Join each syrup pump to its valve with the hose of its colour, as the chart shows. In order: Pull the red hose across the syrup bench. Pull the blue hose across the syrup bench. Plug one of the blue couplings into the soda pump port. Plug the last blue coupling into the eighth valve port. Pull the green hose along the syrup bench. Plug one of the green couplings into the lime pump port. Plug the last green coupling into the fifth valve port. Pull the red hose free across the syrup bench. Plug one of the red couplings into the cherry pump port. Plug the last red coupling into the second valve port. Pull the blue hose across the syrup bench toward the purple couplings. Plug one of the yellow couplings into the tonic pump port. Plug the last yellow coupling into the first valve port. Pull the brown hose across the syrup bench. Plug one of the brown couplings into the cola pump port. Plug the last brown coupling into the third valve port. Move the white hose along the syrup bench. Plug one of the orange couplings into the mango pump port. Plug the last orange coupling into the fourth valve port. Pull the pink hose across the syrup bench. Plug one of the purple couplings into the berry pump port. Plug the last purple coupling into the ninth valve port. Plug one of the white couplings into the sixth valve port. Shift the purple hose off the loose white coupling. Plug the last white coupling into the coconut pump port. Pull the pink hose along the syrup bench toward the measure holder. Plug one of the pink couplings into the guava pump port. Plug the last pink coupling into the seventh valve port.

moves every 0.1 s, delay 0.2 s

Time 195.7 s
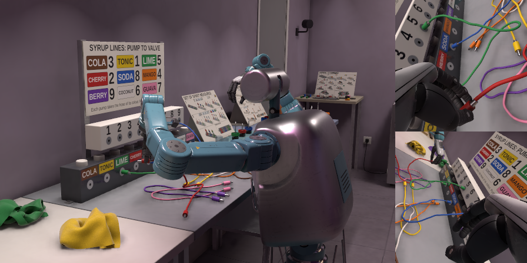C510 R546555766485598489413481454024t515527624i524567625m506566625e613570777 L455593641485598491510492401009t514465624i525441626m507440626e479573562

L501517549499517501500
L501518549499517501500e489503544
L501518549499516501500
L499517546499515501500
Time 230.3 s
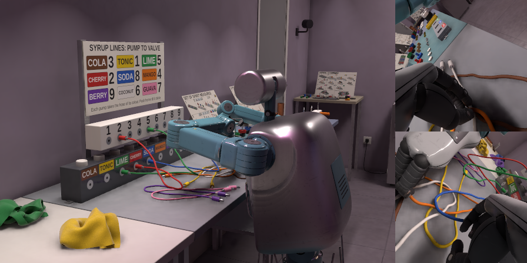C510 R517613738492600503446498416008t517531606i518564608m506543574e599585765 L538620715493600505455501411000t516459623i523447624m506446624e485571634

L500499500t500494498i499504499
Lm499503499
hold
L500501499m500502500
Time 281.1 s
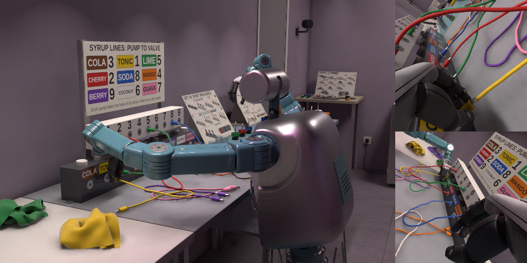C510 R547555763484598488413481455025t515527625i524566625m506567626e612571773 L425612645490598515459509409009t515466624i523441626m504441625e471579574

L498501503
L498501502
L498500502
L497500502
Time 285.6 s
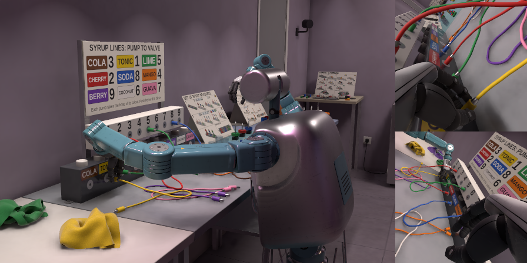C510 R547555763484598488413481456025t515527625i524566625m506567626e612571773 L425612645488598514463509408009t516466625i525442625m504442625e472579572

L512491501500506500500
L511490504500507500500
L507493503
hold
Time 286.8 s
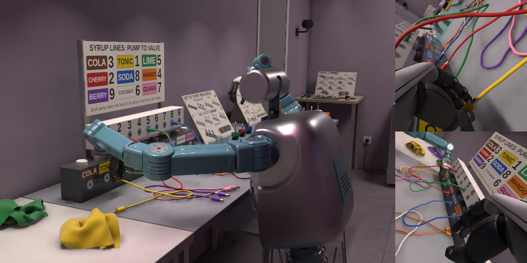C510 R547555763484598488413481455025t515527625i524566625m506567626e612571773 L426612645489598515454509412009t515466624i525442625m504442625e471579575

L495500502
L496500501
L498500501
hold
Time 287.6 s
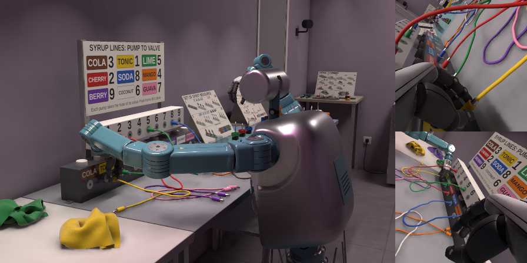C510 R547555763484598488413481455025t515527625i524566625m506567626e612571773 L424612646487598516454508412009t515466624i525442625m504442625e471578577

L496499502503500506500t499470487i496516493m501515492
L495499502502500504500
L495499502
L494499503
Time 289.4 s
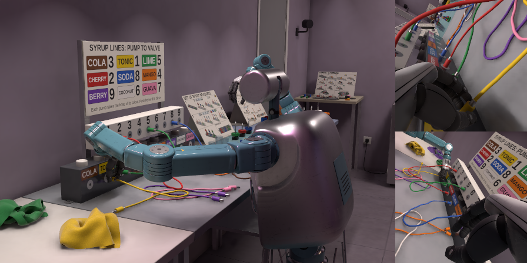C510 R547555763484598488413481455025t515527625i524566625m506567626e612571773 L424612646479596521454509412018t517471624i525438625m507437625e472580571

Lt499499500i499500501
hold
Lt499497500i499502500m500503500
Lt499495500i499506500m500505500
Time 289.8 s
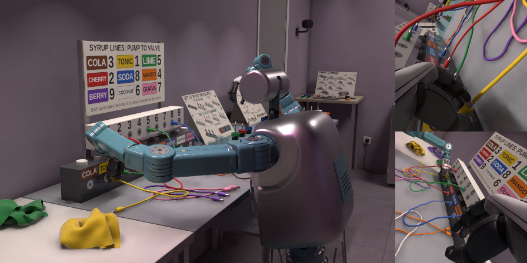C510 R547555763484598488413481455025t515527625i524566625m506567626e612571773 L424612646479596520455509411019t516471624i524437626m507436625e472580570

Lm500505500
Lt500495500i500506500m500505500
Lt501494498i500503498m500503498
L500501500t502482494i499508497m499508496
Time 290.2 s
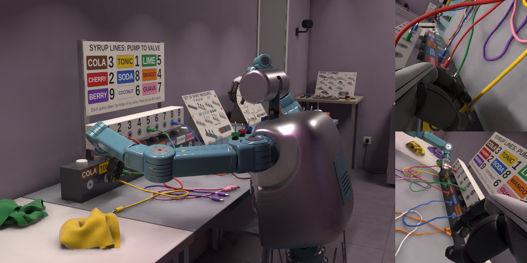C510 R547555763484598488413481455025t515527625i524566625m506567626e612571773 L424612646479596520455509411013t515468625i524441626m507440626e472580570

Lt503472488i497513494m499512493
Lt504470487i497515494m499513493
Li497516494m499514493
hold
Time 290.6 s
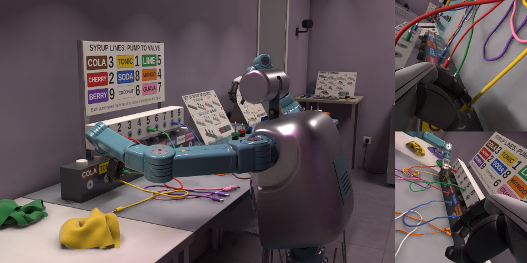C510 R547555763484598488413481455025t515527625i524566625m506567626e612571773 L424612646479596520455509411009t515466624i524441625m507441625e472580570

Lt503474489i497514494m499513494
Lt502480493i497511496m499510496
hold
Lt503479492
L499500500
L497499500
L496500501
L494500502t503477491i497513495m499512495
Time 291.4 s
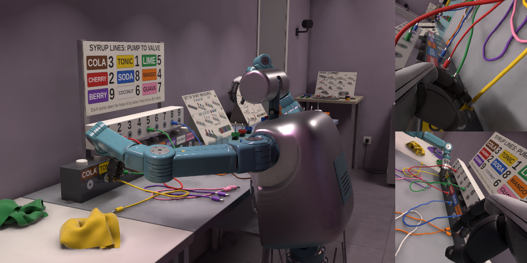C510 R547555763484598488413481455025t515527625i524566625m506567626e612571773 L424612646479596520455509411010t515466624i524441626m507441625e472580570

L493501502t502474489i497515494m499513494
L492501502t502471487i496517493m499514493
hold
hold
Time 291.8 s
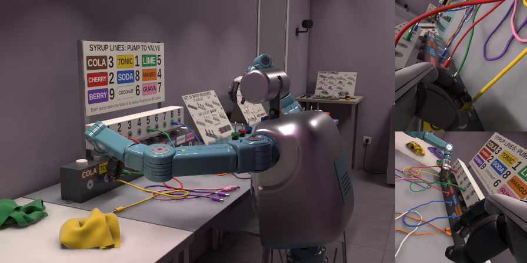C510 R547555763484598488413481455025t515527625i524566625m506567626e612571773 L423612646480596520454509412009t517465624i524441626m507441625e472580572

L494501501
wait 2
L493501501
L492501501t500472488i498517493
L491501501
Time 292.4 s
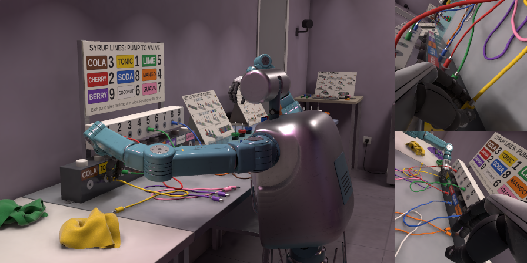C510 R547555763484598488413481455025t515527625i524566625m506567626e612571773 L423612646480596520454509412009t518465624i523441626m508441625e472580573

L490501501
Lt501472487
hold
hold
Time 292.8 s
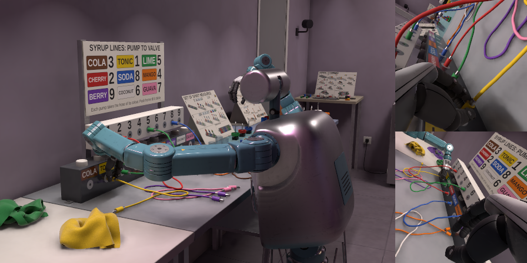C510 R547555763484598488413481456025t515527625i524566625m506567626e612571773 L422612646480596520454509412009t518465624i524440626m508440625e471580574

L496502500t501479491i498513495m498512494
L498501500t500493498i499505499m499504499
L500501499t500501500i500499500m500499500
L502499499t500501500m500499500
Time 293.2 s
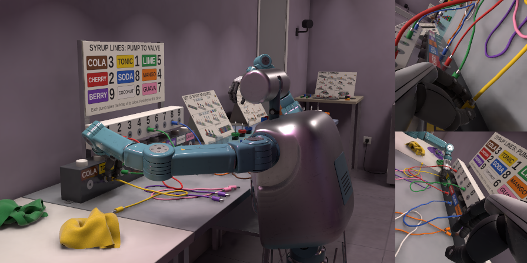C510 R547555763484598488413481455025t515527625i524566625m506567626e612571773 L422612646480596520454509412010t518465624i524440626m508440625e471580573

L505491497t500501500i500498500m500499500
L509482495t500502500i500498500m500498500
L514476493499496499500t500505500i499494500m500495500
L516478492499490499500t499505500m499495499e507488478
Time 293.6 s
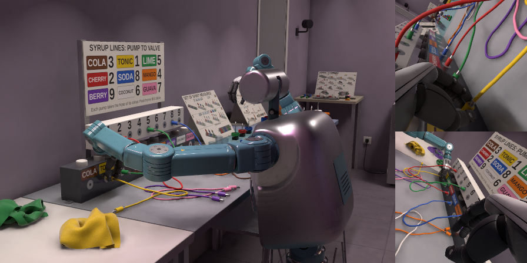C510 R547555763485598488413481455025t515527625i524566625m506567626e612571773 L423609645479596520455509411014t518467624i524438626m508439626e472578571

L512487492498482498500t498504500i500497499e510490474
L507497494498476496500m499499500e510494477
L503504496498474496500
L502505496499473496500m499500500
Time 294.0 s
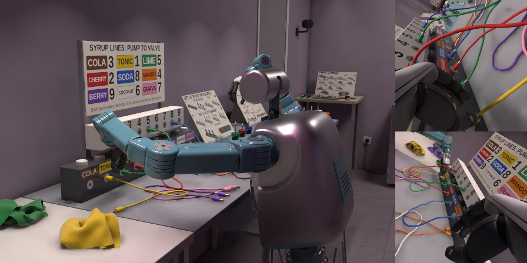C510 R547555763484598488413481455025t515527625i524566625m506567626e612571773 L429602642478596514473507404023t516472624i524433626m507434625e476575561

L502505495499472495500
L502506494499473495500
L503505495500476496500
L503503496500480497500
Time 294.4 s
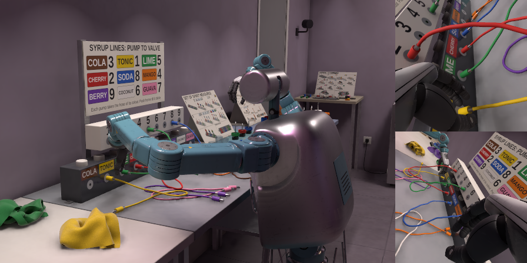C510 R547555763484598488413481455025t515527625i524566625m506567626e612571773 L430604640481598503514506401024t516472624i524433625m506434625e478574556

L502501497500488498500
hold
hold
L500500500500500500500
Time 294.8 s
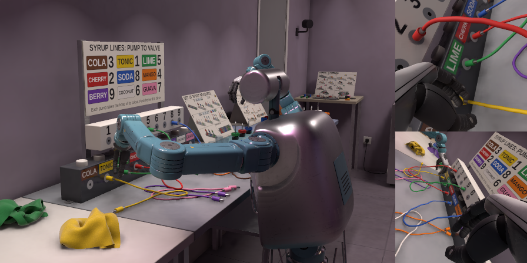C510 R547555763484598488413481455025t515527625i524566625m506567626e612571773 L431605638484599499537505407024t516472624i524433625m506434625e479573554

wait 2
B499501500
B495508500
B488520500
B481532501
B475541501
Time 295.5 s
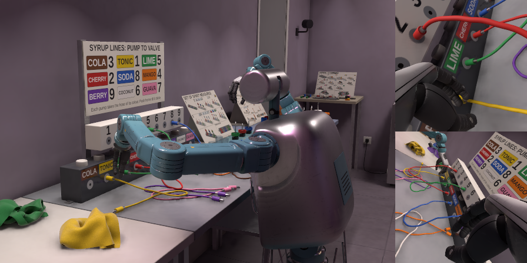C510 R547556761484598488413481456025t515527625i524566625m506567626e613571769 L431605636484599498537504407024t516472624i524433625m506433625e480573549

B472545501
B472545501
B475539501
L499501501 B482529500
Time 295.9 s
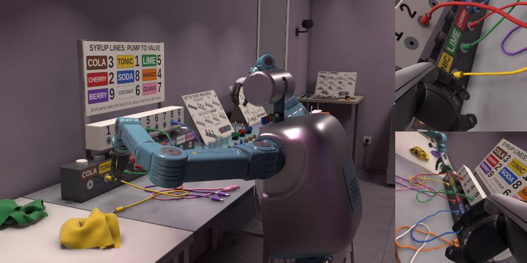C510 R548555739484598488413481455025t515527625i524566625m506567626e614571746 L433605613484599499537505407024t516472624i524433625m506433625e482573527

B490516500
hold
hold
hold
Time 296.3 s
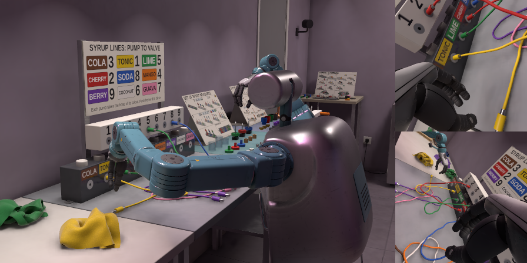C510 R549555725484598488413481455025t515527625i524566625m506567626e615571736 L434606600484599499537505407024t516472624i524433625m506434625e483573516

hold
hold
hold
hold
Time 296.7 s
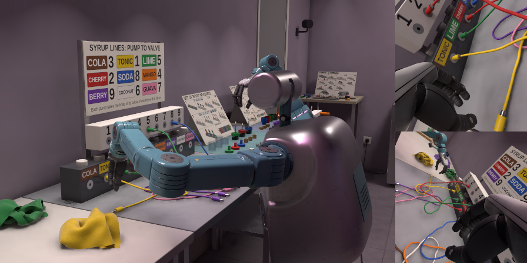C510 R549555727485598488413481455025t515527625i524566625m506567626e615571737 L434606601484599499537505407024t516472624i524433625m506434625e483573517

L502501498500491499500
L504501495500481497500
L505501494501475496500
L505502494502473496500
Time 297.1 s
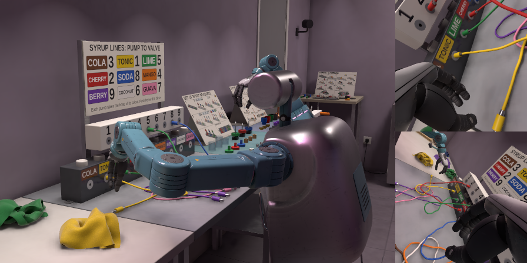C510 R549555726485598488413481455025t515527625i524566625m506567626e615571737 L435606600487599497549504413024t516472624i524433625m506434625e483573516

L504505496502474496500
L503508497501477497500
L501507499501486498500
hold
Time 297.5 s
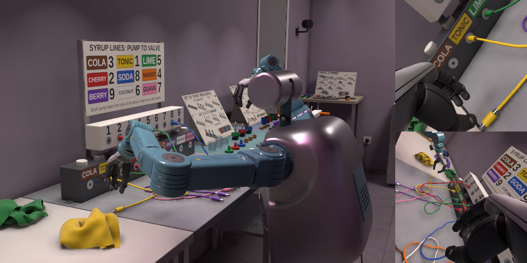C510 R549555726485598488413481455025t515527625i524566625m506567626e615571737 L437608597493600495578502437024t516472624i524433625m506434625e483573516

L500500500500500500500
hold
hold
hold
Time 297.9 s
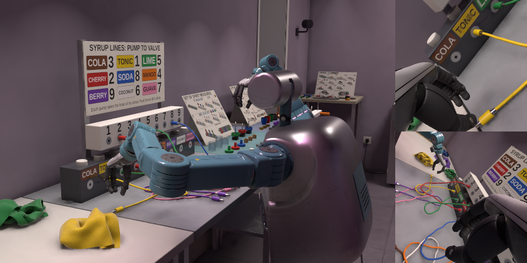C510 R549555726485598488413481455025t515527625i524566625m506567626e615571737 L437609597494600496580502440024t516472624i524433625m506434625e483573517

L501500501
hold
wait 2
L501516501
L502531501
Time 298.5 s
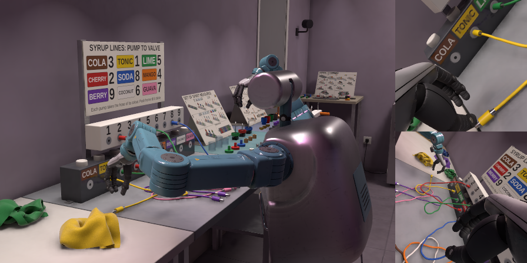C510 R549555726485598488413481455025t515527625i524566625m506567626e615571737 L437609598494600496580502440024t516472624i524433625m506434625e483573517

L502533500e501508498
L501526500
L500518500500500500500
L500512500
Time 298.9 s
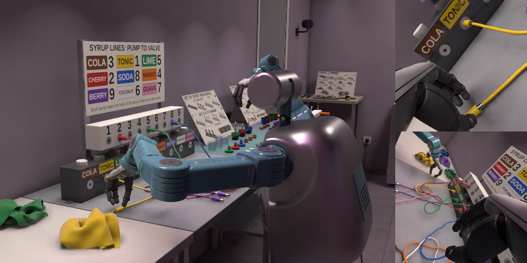C510 R549555726484598488413481455025t515527625i524566625m506567626e615571737 L437621598494600495580502440024t516472624i524433625m506433625e483576516

L500506500
hold
hold
Lt500498500i500501500m500501500
Lt500493499i499504499m500504499
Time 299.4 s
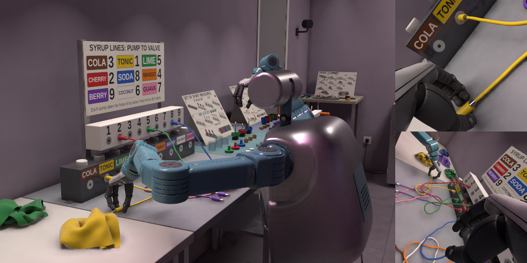C510 R549555726484598488413481455025t515527625i524566625m506567626e615571737 L437623598494600496580502441024t515472624i524433625m506434625e483577516

Lt501483495i499508498m500508497
Lt503474491i498513496m499512495
Li499511497m499511496
Li498511497
Lt502481492i498512496m500511496
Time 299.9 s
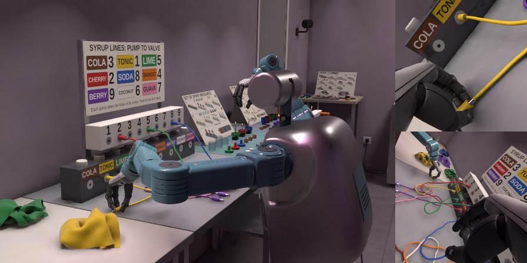C510 R549555726485598488413481455025t515527625i524566625m506567626e615571737 L437624598494600496580502440010t516463622i523438624m506438624e483578516

Lt502479492i498513496
Lm500511496
hold
Lt501484494i499509497m500508497
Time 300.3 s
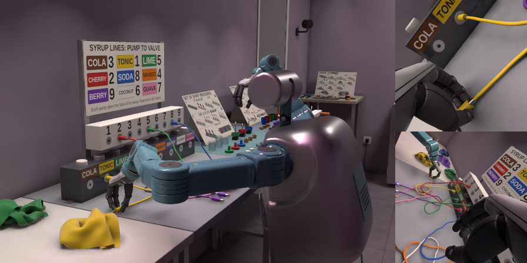C510 R549555726484598488413481455025t515527625i524566625m506567626e615571737 L437624598494600496580502440010t516464623i523439625m506439624e483577516

Lt500494498i500503499m500503499
Lt500501500i500499500m500499500
Lt500501500i500499500m500499500
Lt500501500i500498500m500498500
Lt500501500
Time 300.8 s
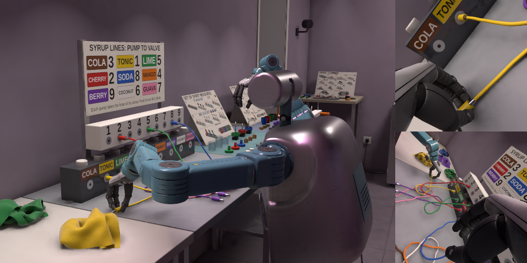C510 R549555726484598488413481455025t515527625i524566625m506567626e615571737 L437624598494600496580502440013t516466623i523438625m506438624e483577516

hold
Li500498500
hold
L499501499t500501499
Li499499500
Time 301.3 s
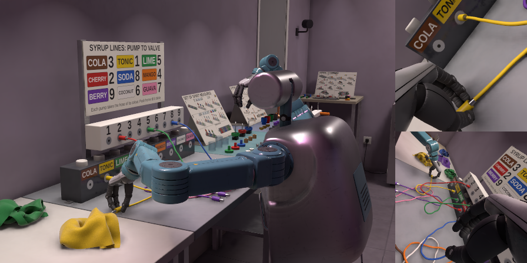C510 R549555726484598488413481455025t515527625i524566625m506567626e615571737 L438624598494600496580502440015t516466623i523436624m506436625e483577516

L499501499
hold
Lt500500501i500499501
hold
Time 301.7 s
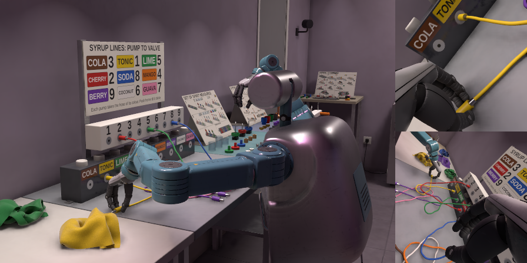C510 R549555726484598488413481455025t515527625i524566625m506567626e615571737 L437624598494600496580502440016t516467622i522436624m507436625e483578516

Lt499504502i502498501m500501501
Lt500500502i502502501m500504501
Lt500499501
Lt500497501i500504500m500505500
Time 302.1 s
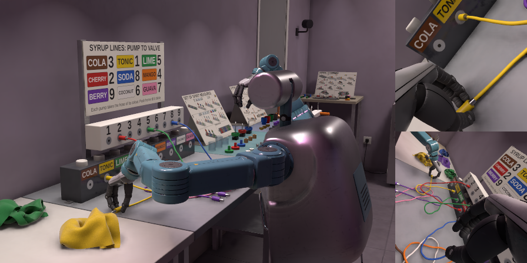C510 R549555726484598488413481455025t515527625i524566625m506567626e615571737 L437624598494600496580502440017t515468623i523436625m507437625e483577516

Lt500501500i500506500m500501500
Li500506500
Lt500494498i499502499m500504498
Lt501482494i498505497m499509496
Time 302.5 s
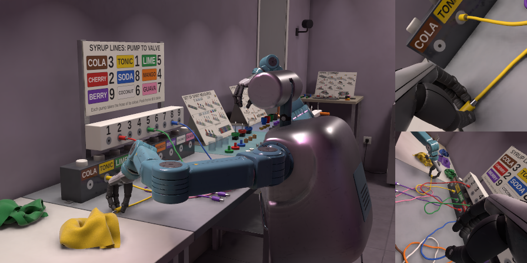C510 R549555726484598488413481455025t515527625i524566625m506567626e615571737 L437623598494600496580502440013t515468625i524439626m507440626e483577516

Lt503472490i498510496m499513494
Lt504471488i498512495m499514493
Lt503473489i498513495
hold
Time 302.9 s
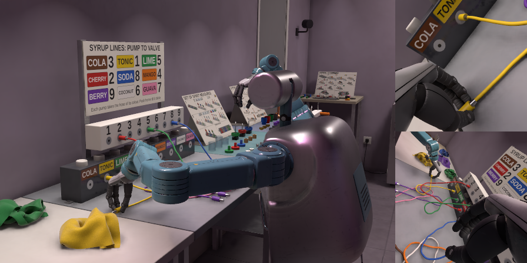C510 R549555726484598488413481455025t515527625i524566625m506567626e615571737 L437623598494600496580502440010t515465624i524440625m506441625e483577516

hold
L501487502500504500500
L502473505500508501500
L504467511501513502500
L506470516502516501500
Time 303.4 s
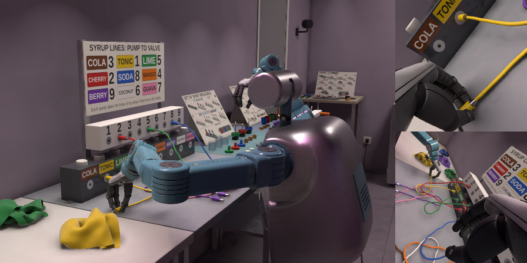C510 R549555726485598488413481455025t515527625i524566625m506567626e615571737 L437620598494600496578502437010t515465624i524440625m507441625e483576516

L506474519502518501500
L507477520502519502500
L507478520503518502500e496491509
L507480520503518501500
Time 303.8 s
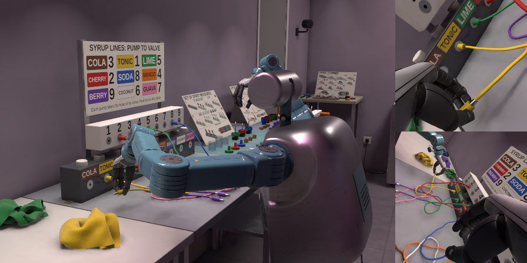C510 R549555726485598488413481455025t515527625i524566625m506567626e615571737 L440608605491600499561505421010t515465624i524440625m507441625e482573519

L507480520503518501500
L507481520502518500500
L507481520502518500500
L508481520503518501500
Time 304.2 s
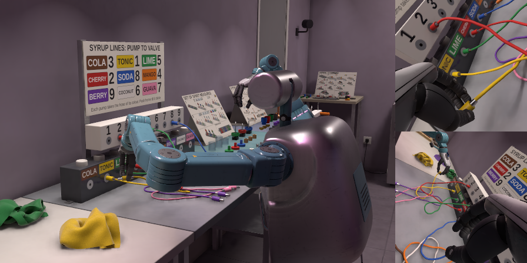C510 R549555726485598488413481455025t515527625i524566625m506567626e615571737 L443599614490599506537510408010t515465624i524440625m507441625e479570524

L507483518503517501500
L506486514502514500500
L504492508501508499500
hold
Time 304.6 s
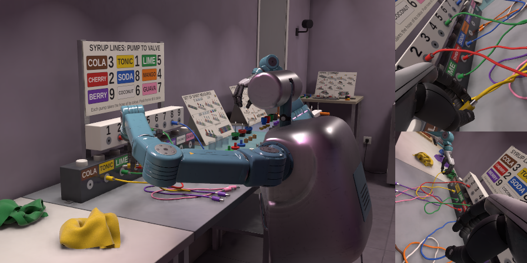C510 R549555726485598488413481455025t515527625i524566625m506567626e615571737 L446591622491599512512513402010t515465624i524440625m507441625e477569531

L500500500
hold
hold
hold
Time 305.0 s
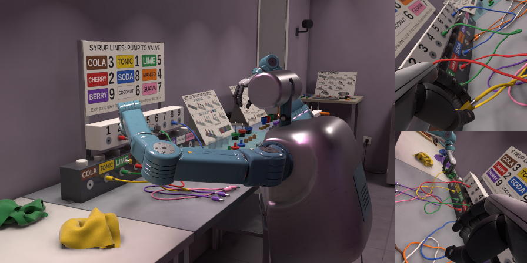C510 R549555726485598488413481455025t515527625i524566625m506567626e615571737 L446590624492599513508513401010t515465624i524440625m507441625e476569532

B502500500
B513500500
B528500500
B539501500
B541501500
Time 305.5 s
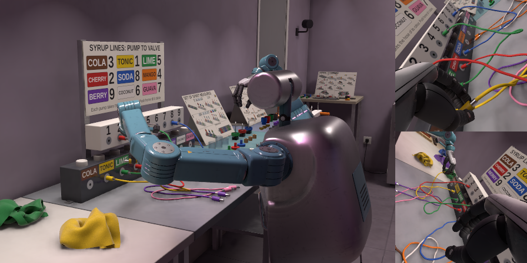C510 R547555728484598488413480455025t515527625i524566625m506567626e610571739 L444589625492599513508514401010t515465624i524440625m507441625e471569534

B533501500
B517501500
hold
hold
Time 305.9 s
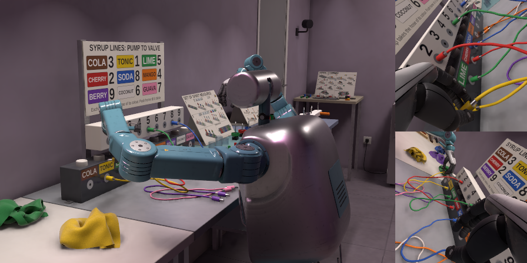C510 R531556735485598488413481455025t515527625i524566625m506567626e597571745 L428590632493599513508513401010t515465624i524440625m507441625e458569540

hold
hold
hold
hold
